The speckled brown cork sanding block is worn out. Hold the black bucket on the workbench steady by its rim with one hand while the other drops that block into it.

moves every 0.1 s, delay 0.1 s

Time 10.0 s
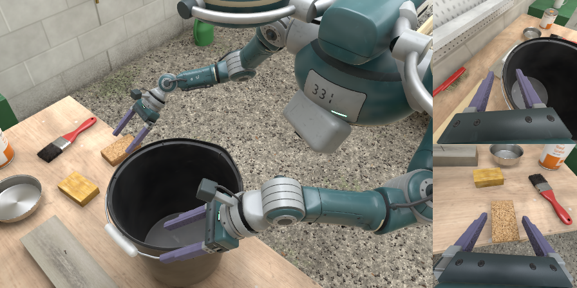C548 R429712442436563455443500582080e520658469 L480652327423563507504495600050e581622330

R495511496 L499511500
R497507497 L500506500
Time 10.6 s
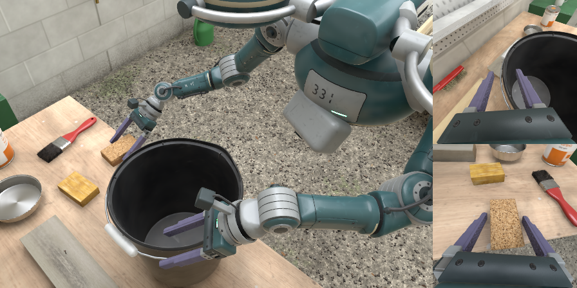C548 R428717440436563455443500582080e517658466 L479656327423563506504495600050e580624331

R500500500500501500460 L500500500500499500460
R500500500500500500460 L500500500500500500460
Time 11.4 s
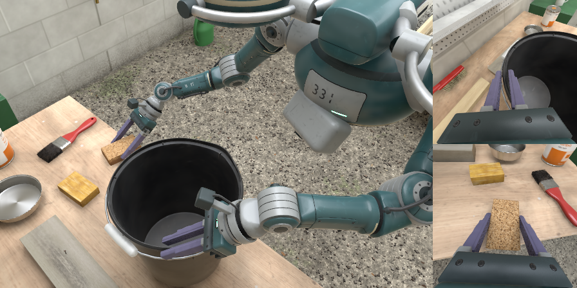C548 R427716440436563456443500582061e518658466 L479656327423563506504495600009e580624331

R500500500500500500490
hold
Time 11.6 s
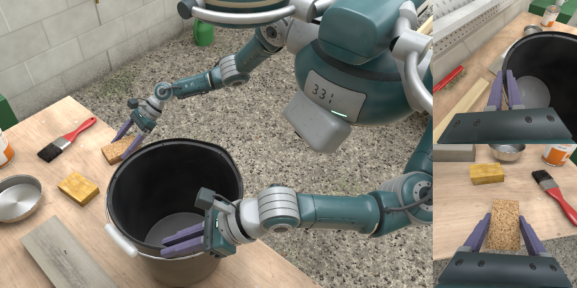C548 R427716440436563456443500582061e518658466 L479656327423563506504495600009e581624331

R500496500
R500491500
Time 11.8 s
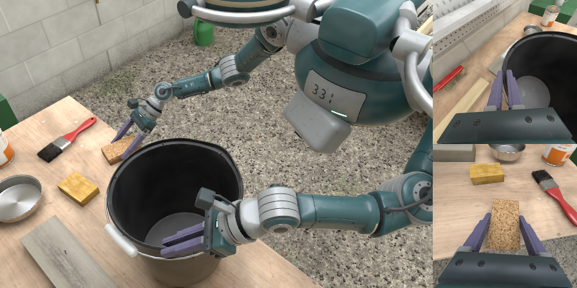C548 R428716440436563456443500582061e518658466 L479656327423563506504495600009e581624331

R500482500
R500474500
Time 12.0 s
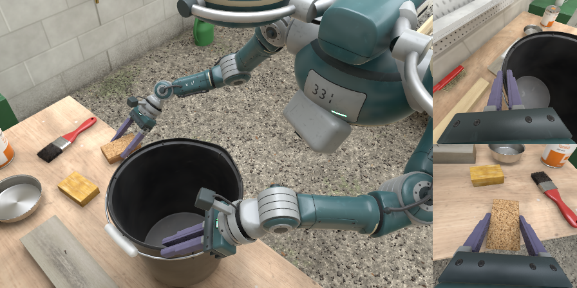C548 R428713440436563456443500582061e519658468 L479656327423563506504495600009e581624331

R500466500e506497513 L500500500
R500464500
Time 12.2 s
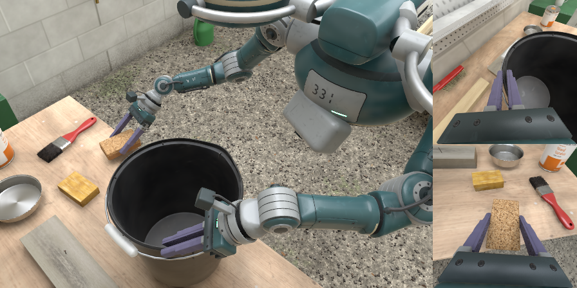C548 R428706440436563456443500582061e520657471 L479656327423563506504495600009e581624331

R500472500500500500500
R500482499
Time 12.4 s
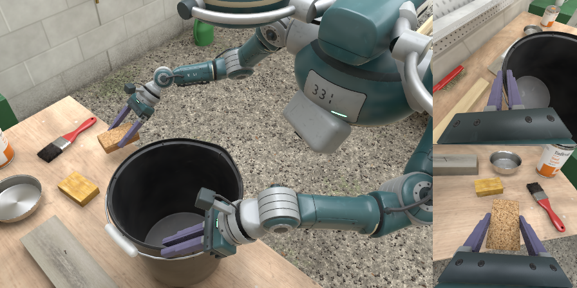C548 R428700440436563456443500582061e521657473 L479656327423563506504495600009e581624331

R500491499
hold
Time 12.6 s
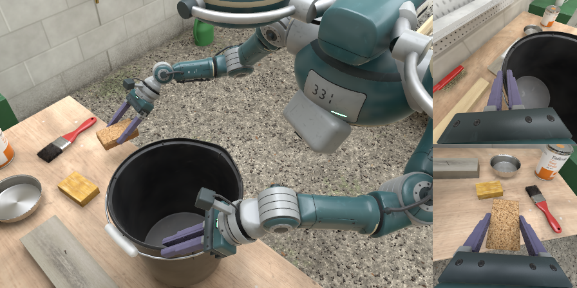C548 R428698440436563456443500582061e521656474 L479656327423563506504495600009e581624331

hold
hold
R501494497500499500500
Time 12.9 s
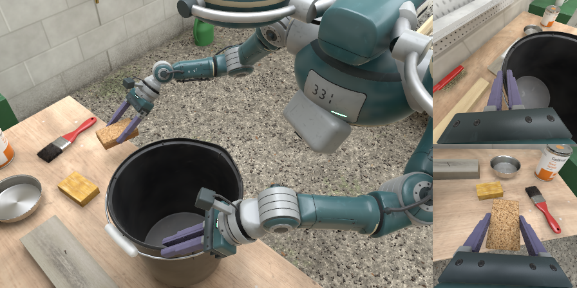C548 R428698440436563456443500582061e521656474 L479656327423563506504495600009e581624331

R503485492
R507473485500497500500
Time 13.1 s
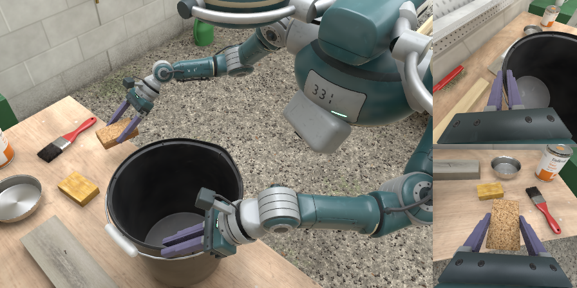C548 R428695438436563456442500582061e521656474 L479656327423563506504495600009e581624331

R511463478500496500500
R513456473501495499500
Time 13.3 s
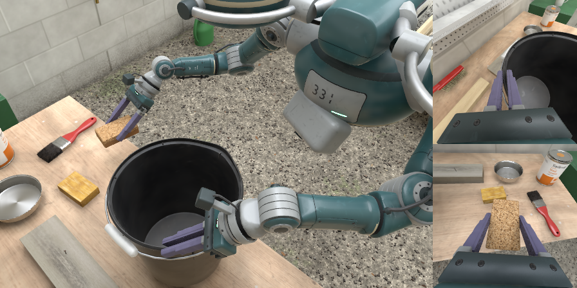C548 R430688434437563454440499580061e521655475 L479656327423563506504495600009e581624331

R514455470501495499500
R515455469500494499500
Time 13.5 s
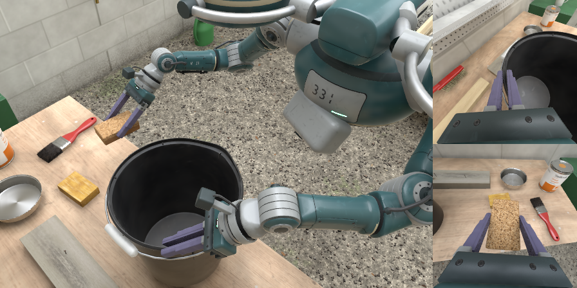C548 R433679429439564453438499579061e520654476 L479656327423563506504495600009e581624331

R517455467500493499500
R517456467500493499500
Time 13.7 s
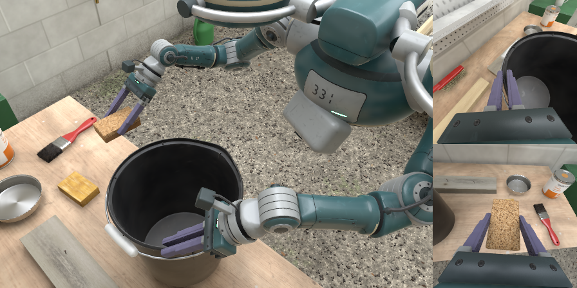C548 R436670422442565451435499576061e517652477 L479656327423563506504495600009e581624331

R518457465500493500500e477489494
R519460464500493499500e475488491
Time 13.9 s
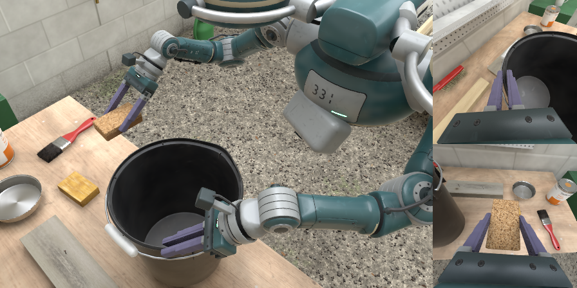C548 R440662416444565448432499573061e512649476 L479656327423563506504495600009e581624331

R521462462500493499500
R522464460500492499500
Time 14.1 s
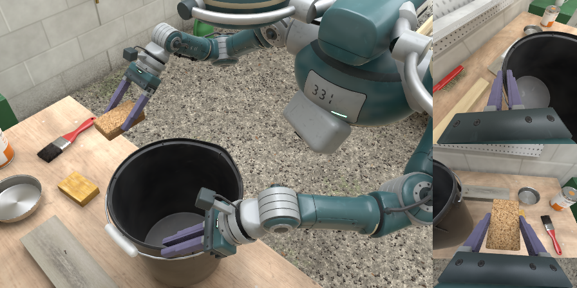C548 R444654408447565446428499570061e507646474 L479656327423563506504495600009e581624331

R524467459501492499500
R526472457501491499500
